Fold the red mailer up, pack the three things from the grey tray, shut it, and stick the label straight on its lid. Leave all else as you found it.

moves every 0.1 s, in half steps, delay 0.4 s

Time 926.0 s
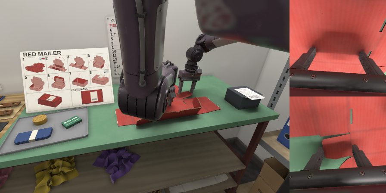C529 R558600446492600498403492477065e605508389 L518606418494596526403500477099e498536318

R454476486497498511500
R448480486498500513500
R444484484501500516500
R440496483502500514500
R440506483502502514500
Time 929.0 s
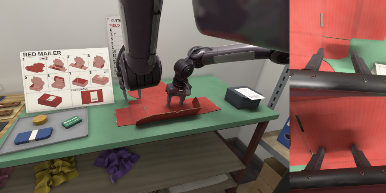C529 R538606420494597522403500476062e613523373 L485600427511599503404511476062e496529338

hold
hold
L503498500
hold
L503500500
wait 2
L501498499
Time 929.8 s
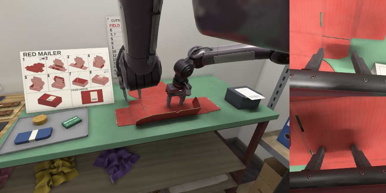C529 R538606420494597522403500476062e613523373 L485600428510599503404511476062e496529338

hold
Le487498504
hold
Le481496507
hold
L499502499e479494509
R509526489e496498504 L500516497500502500500e478492512
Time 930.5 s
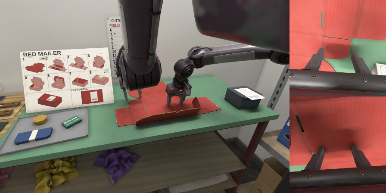C529 R538606420494597522403500476062e613523373 L485601428510599503404511476062e494529338

R512528489 L497528497
L499526499
L501516501
R512528489496500498500 L511506503
L521502505
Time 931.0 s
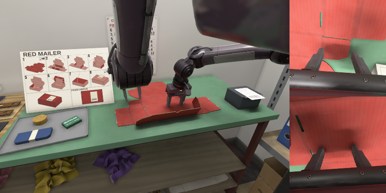C529 R538606420494597522403500476062e613522374 L485603427510599503403510477062e490528340

L523502503
L520500503
hold
L518498502
L518494502
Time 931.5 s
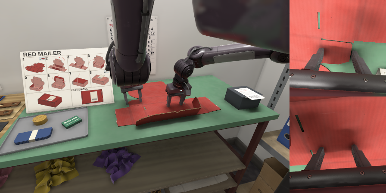C529 R538606420494597522403500476062e613522374 L486606428510600503403510476064e490527341

L518492502
L518490502
L518486502
L521482502
L523478503
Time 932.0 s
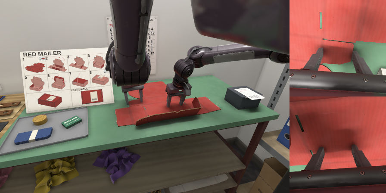C529 R538606420495598522403500476062e613522374 L486605428509600503403509476065e490528340

R501500501500500500500 L499504499500500500500
hold
hold
hold
hold
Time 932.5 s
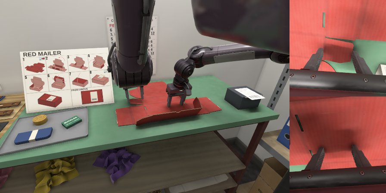C529 R539606420495598521403500476062e614523374 L488601429509600503403509477063e491528340

hold
hold
Le487492512
R501502499
R503506497 L493502496500502500500
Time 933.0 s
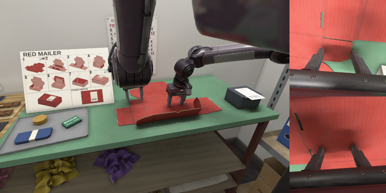C529 R539606420495598521403500476062e614522374 L487603428509600503403509477062e491528340

R504512496 L490508493500504497500
R506516494 L493512496
R507520493 L500514500
L511508503
L518502505
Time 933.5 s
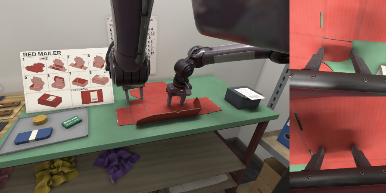C529 R539606420495598521403500476062e614522374 L486604428509600502403509478062e489528340

L517500503
L513500502
L511498500
L511496500
L511494500
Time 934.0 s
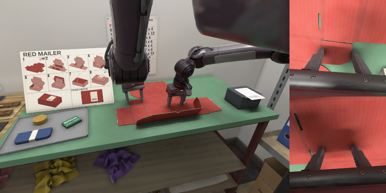C529 R539606420494597522403500476062e614522374 L487606428510600502403510478063e489527341

L511492500
L513488502
L514484500
L516480502
L517478500
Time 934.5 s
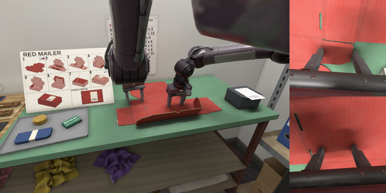C529 R539606420495597522403500476062e614522374 L488605428509600502403509478064e489527341

L521474502
L525472503
L531470504
L535472505
L539474507502500493500
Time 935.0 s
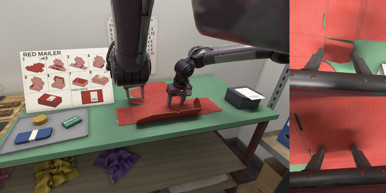C529 R539606420495597522403500476062e614522374 L489600429509600502403509478064e491528340

L545476507503500489500
L551480510505500487500
L555486511506500489500
L561496511507500490500
L562506513509500489500
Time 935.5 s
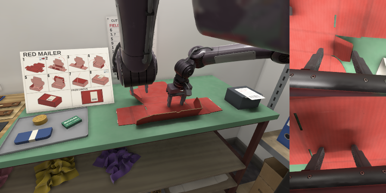C529 R539606420495597522403500476062e614522374 L494592430510600503403510478064e494528340

L561522511510498488500e510500499
L555538511510498488500e499500501
L537560507510498488500e490502498
L516564502510498490500e487502495
L482532490503500506500
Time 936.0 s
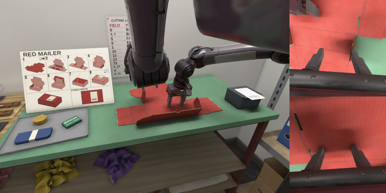C529 R539606420494597522403500476062e614522374 L511588433519598509404520479062e501528340

L454494480494500522500
L441476479488500531500
L445476480489500529500
L469484491494500517500
L490496496497500506500
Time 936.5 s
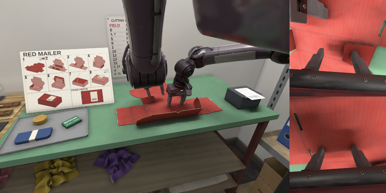C529 R539606420495597522403500476062e614523374 L514600434520597514405523479062e498529338

hold
hold
hold
hold
hold
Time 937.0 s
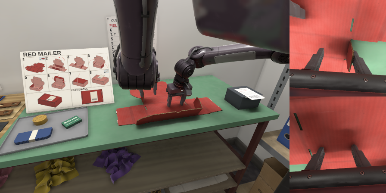C529 R539606420495597522403500476062e614523374 L505596430504600508403505478062e494529338

L500500500
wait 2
L497500500500500500460
L490500501500500503460
L480500502498500504460
L474498502498500504500
L473498501498502504460
L474498502500502506466
L477498502
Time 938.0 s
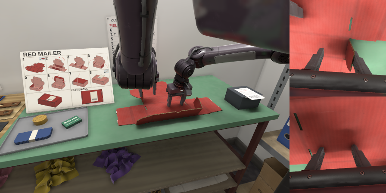C529 R539606420495597522403500476062e614523374 L502596431502600508403504478049e493529339

L487500501
hold
hold
L499496496503498503500
L500492486506498503504
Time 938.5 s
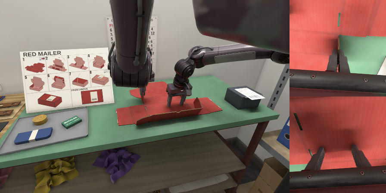C529 R539606420495597522403500476062e614522374 L497596431499600507402501479003e491528339

L505486468511500503500
L508482451513500505500
L513488444513500505500
L514498448511504503500
L517506454511504503504
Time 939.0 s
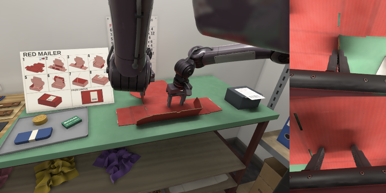C529 R539606420495598521403500476062e614523374 L497595430498599511402500478003e490530336

L515516455510504502500
L515526458508504500500
R507520502 L515534461506504500500
L514536468504504502500
L510536476504504502500
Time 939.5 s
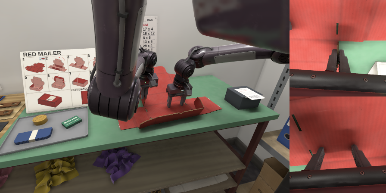C529 R539606419495598521403500475062e614523374 L499594417493596527403500477004e482535315

L507536487
L506538494
L504538499
L504538502
L503536503
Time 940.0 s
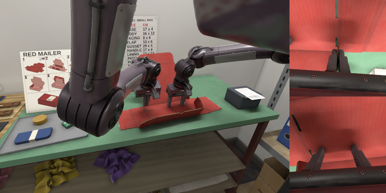C529 R539606419494598521403500475062e613522374 L500599410492594535403500477004e475534308

L503534503
L503526503
hold
hold
R509484497500496500500
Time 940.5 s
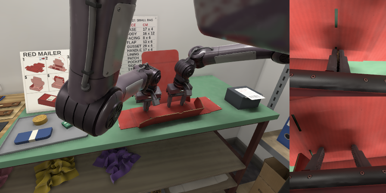C529 R539606419495597522403500476062e613523374 L501605409493594534403500478003e475534309

R509448495504492502500
R508418503508494503500
R515418505511496503500e533492499
R532436514514498503500e548486501
R545462521514500503500e558482500
R532494516508500503500
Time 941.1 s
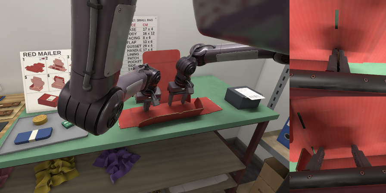C529 R540599419493597524404500473062e618523373 L501605410493594533402501478003e475535309

R511516506504500502500
R502524496508500503500
R505524487514500503500
R509532480513500505500
R511538473510500504500
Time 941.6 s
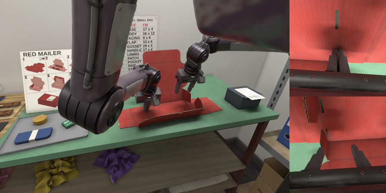C529 R548588422490594533404500472062e629519373 L501605410493594534402500478003e475534309

R512544472507500504500
R509538483506500506500
R507528496
hold
hold
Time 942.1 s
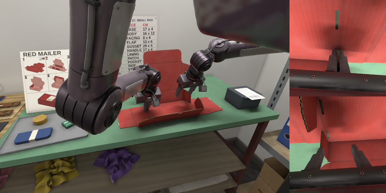C529 R549591419488588546404502472062e636516372 L501605410493593536402501478003e474534309

hold
L499520496494500500490
L499522496
R501518501
R500512503
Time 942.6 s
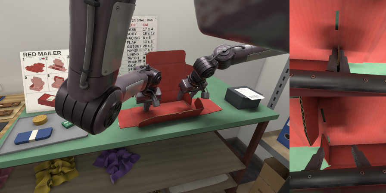C529 R550593418488586549404502472062e638515373 L501605410492593535402500478003e474534309

R501500501496502504500
R508486500498506504500
R525484501507504504500
R541490500514500506500
R539518485511500506500
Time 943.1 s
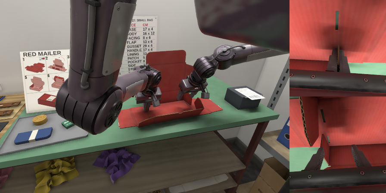C529 R550593417487587548404502472062e638515372 L501605410492593535402500478003e474534309

R526544472506500503500
R512552475503500500500e493500507
R503546489
R496534507
R492524518
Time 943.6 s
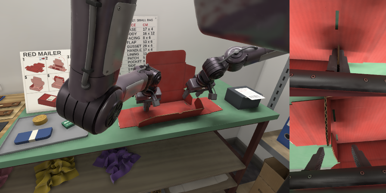C529 R558594415485583554403499474062e646510372 L501605410492593535402500478003e475534309

R492516527
R492516524
R495518521
R495520515
R498522504
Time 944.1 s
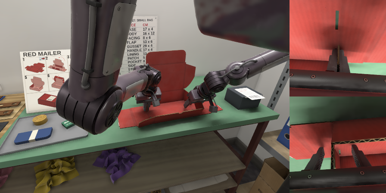C529 R558603416485582555403500474062e642511373 L501605410492593535402500478003e475534309

R502522496
hold
R503520492
hold
hold
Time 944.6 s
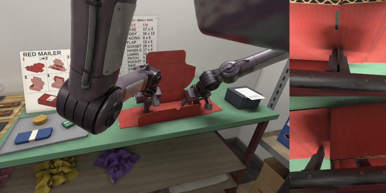C529 R556605421485583554403500474062e639513374 L501605410492593535402500478003e475534309

R503520492503500500460
R503520492503500500460
R503520492503500500460
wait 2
R500520492503498500460
R499520490503498500460
hold
R506522492503500500500
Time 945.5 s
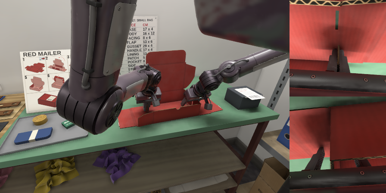C529 R557605421486583554403500475053e639513374 L501605410492593535402500478003e475534309

hold
hold
hold
L499518496496500498540
L499514496496500498540
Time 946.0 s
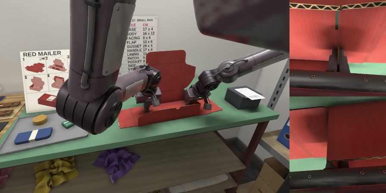C529 R556605421486583554403500475003e639513374 L501605410493593535402500478003e475534309

L499508496494500500540
L499500496496500501540
L499490496497500500540
L502476493496500498540
L506448480496498498537
L508422465496498498500
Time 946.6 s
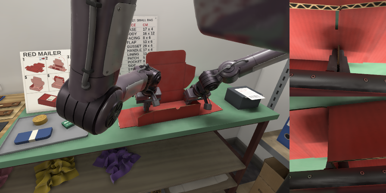C529 R556605422486583554403500475003e639513374 L501605410493594534402500478003e475534309

L504416452494498500500
L501424441493498498500
L495446425493498498500
L488470409494498500500
L487488402494498500500
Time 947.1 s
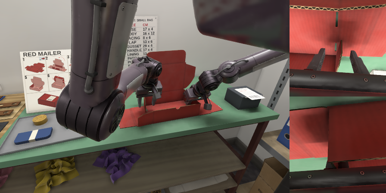C529 R556605422486583555403500475003e639513374 L502592405493595531403500478062e478535301

L484502402493498498500
L482520406493498498500
L486538416493498498500
L489564439493498498500e448470469
L492578463494498500500e442480500
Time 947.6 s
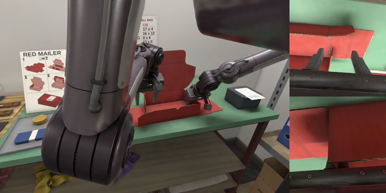C529 R556605422485582555403500475003e639513374 L500582384494596527403500476062e481533283

L495554483
hold
L503500497
hold
hold
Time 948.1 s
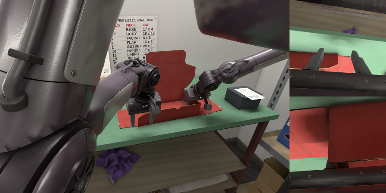C529 R556605422485582555403500475003e639513374 L496594365494598521403500474062e472525270

hold
L472508526
L445514552
L447510567
L467502573
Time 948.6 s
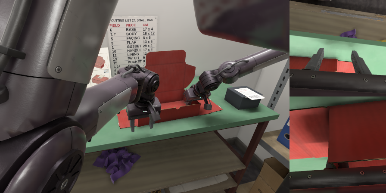C529 R556605422485582555403500475003e639513374 L496597365494598520403500474062e471525270

L494498578
L518498580
L545498568
L567498553
L574500526
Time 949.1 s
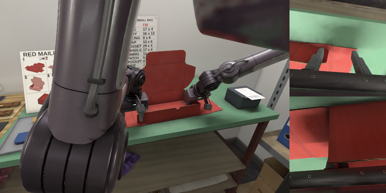C529 R556605422485582555403500475003e639513374 L486599383495598520403500474062e481534284

L571500505
L561500486
L550498477
L536500477
L522494485
